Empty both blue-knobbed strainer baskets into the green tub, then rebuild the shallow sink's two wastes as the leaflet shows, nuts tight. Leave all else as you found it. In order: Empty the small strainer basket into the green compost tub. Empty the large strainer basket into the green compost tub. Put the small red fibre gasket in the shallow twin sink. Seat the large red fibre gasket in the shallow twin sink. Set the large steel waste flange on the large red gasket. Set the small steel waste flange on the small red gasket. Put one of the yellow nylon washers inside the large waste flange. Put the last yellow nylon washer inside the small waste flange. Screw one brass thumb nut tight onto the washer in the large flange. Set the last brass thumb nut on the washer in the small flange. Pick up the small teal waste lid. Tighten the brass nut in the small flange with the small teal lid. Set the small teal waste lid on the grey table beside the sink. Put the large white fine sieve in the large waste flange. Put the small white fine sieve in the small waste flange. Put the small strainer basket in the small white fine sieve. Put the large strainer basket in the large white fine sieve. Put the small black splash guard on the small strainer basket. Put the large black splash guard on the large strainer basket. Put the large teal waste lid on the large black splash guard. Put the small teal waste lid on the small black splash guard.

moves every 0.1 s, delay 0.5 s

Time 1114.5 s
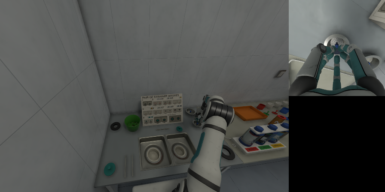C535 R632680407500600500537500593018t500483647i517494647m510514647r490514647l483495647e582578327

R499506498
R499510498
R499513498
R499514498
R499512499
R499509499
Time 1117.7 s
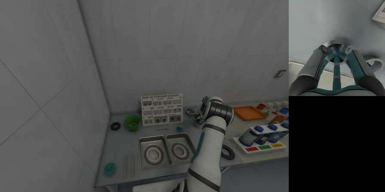C535 R631684406500600500537500593010t500488647i512496646m508510647r492511647l487496646e582579327

R465501465
R462501463
R462501462
R462501462
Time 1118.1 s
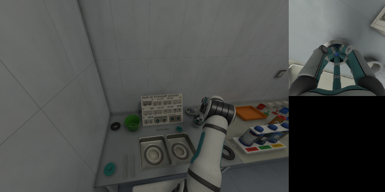C535 R627683402500600500537500593010t500488647i512496646m508510647r492511647l487496646e580575325

R462502463
R463502463500500500500
R463502462
R463501462m494492495r506492495
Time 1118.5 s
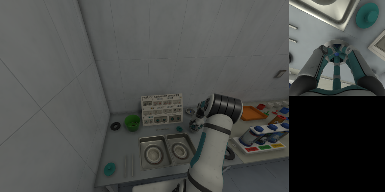C535 R612684387500600500537500593010t500488647i512496646m508510647r492511647l487496646e573561318

R463503463
R468510467
R474519473
R484532484
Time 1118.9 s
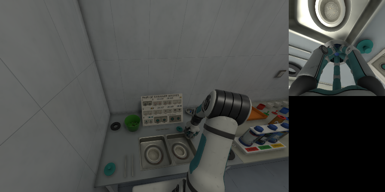C535 R595686371501600501537499593010t500488647i512496646m508510647r492511647l487496646e565551308

R493542493
R498542497
R500535499
R500526499
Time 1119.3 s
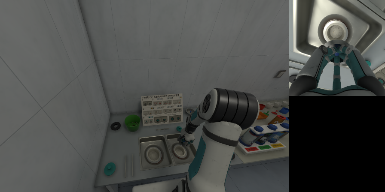C534 R580689356501600501537499593010t500488646i512496646m508511647r492511647l487496646e558544300

R500519499
R501513499
R501509499
R500504499
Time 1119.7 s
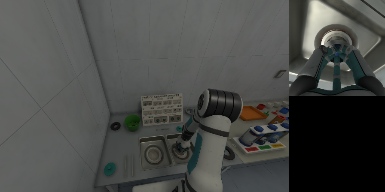C535 R577706353500600500537500593010t500488646i512496646m508511647r492511647l487496646e560551310

hold
hold
Rt500505498i494502497m495494496r504494496l507503496
R500498499t500502499i498501499m498498499r502498499l502501499
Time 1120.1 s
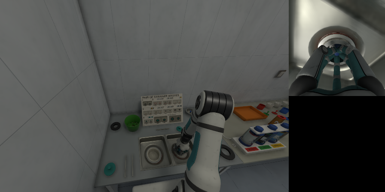C535 R577715353500600500537500593010t500488646i512496646m508511647r492511647l487496646e563557318

Rt500499500i501500500m500501500r500501500l499500500
R500498499
Rt500499500m500501500r499501500l499500500
R500498500i501500500m501501500
Rt500498500i503499500m502502500r498502500l498499500
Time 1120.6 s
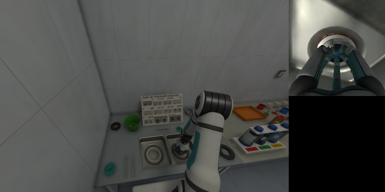C535 R577715353500600500537500593010t500488647i512496646m508511647r492511647l487496646e563558318

Rr499501499
Rt500498499i501499500m501501499
Rt500498500
Rt500499500i501500500
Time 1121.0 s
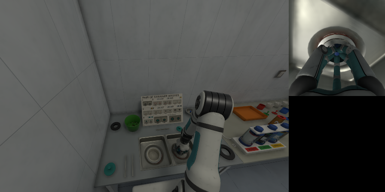C535 R577715353500600500537500593014t500486647i513496646m509512648r491513647l486496647e563557318

hold
R501499498
hold
R501500499
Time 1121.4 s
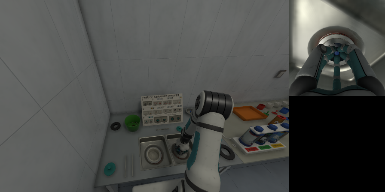C535 R577715353500600500537500593017t500484646i515495646m510514647r490514646l484495647e563557318

hold
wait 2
R500494499
R500488499
R500479499
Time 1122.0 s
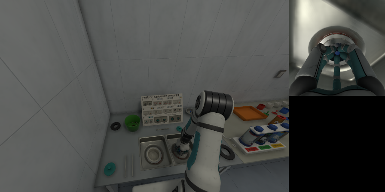C535 R577715353500600500537500593018t500483647i516495646m510514646r490514646l484495647e563557318

R500470499
R500460499
R500455499
R500458500
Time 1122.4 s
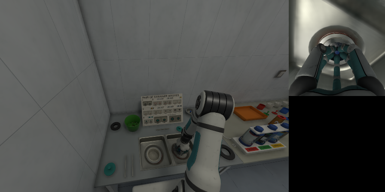C535 R577713353500600500537500593018t500483647i516495646m510514646r490514646l484495647e563557317

R500466500
R500477499
R501486499
R501493500
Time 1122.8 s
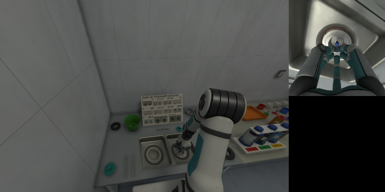C535 R577699353500600500537499593018t500483647i516495646m510514646r490514646l484495647e559549308

hold
hold
hold
B500497500
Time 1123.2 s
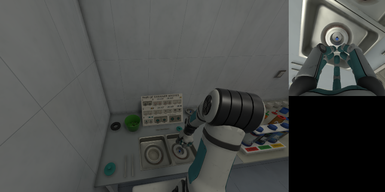C535 R577686353500600500537500593018t500483647i516495646m510514646r490514646l484495647e555542296

B500486500
B501472500
B501458500
B501448499
B501443499
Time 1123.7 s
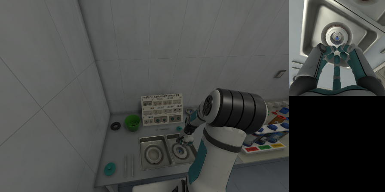C535 R577685353500600500537500593018t500483647i516495646m510514646r490514646l484495647e554542295

B502442500
B502444500
B501450500
B501460500
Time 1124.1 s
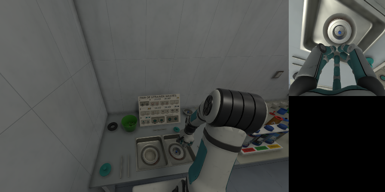C534 R578685353501600500537500593018t500483647i516495646m510514646r490514646l484495647e556542295

B501473500
B500487499
hold
hold
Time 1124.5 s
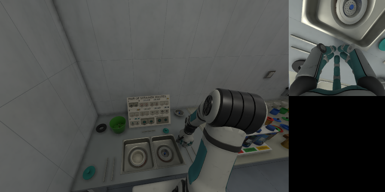C535 R577685353500600500537500593018t500483647i516495646m510514646r490514646l484495647e554542295

hold
hold
hold
hold
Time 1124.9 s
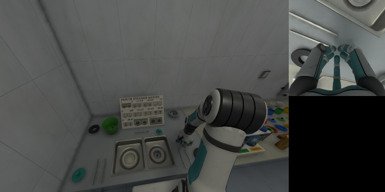C535 R576685353500600500537500593018t500483647i516495646m510514646r490514646l484495647e553542295

hold
R500499504t500499500m500501500l499500500
R501498511i501500500
R502497522500499500500
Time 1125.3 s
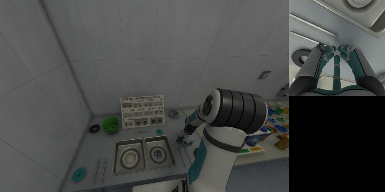C535 R577685353500600500537500593018t500483647i516495646m510514646r490514646l484495647e555542295

R502497533500498500500
R502496543500497500500
R503495550500497500500
R503495552501498500500
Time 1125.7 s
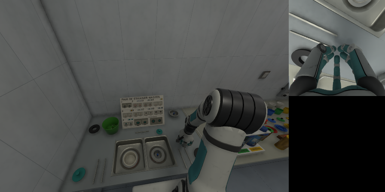C535 R577685354500600500537500593018t500483647i516495646m510514646r490514646l484495647e555542296

R503495552501498500500
R503494552501497500500
R503494552501497500500
R502495552500497500500
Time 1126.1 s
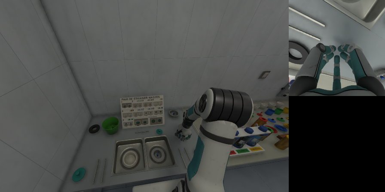C535 R578684368500600500534500594019t500482647i517495646m510515646r490514646l483495647e556546303

R503495553500497500500
R503495553501497500500
R503494552
R503494548501498500500
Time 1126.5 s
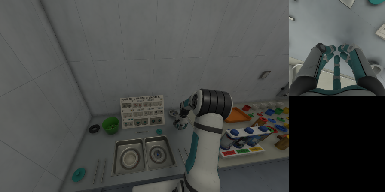C535 R579681392500600500530500595019t500482647i517495646m510515647r490514646l483495647e557554316

R503495545501497500500
R502496541
R502498535501498500500
R501501523
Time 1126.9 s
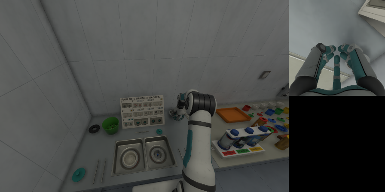C535 R580680415500600499526501597019t500482647i517495646m510515647r490514646l483495647e559567329

R500506511
R500505503
hold
hold
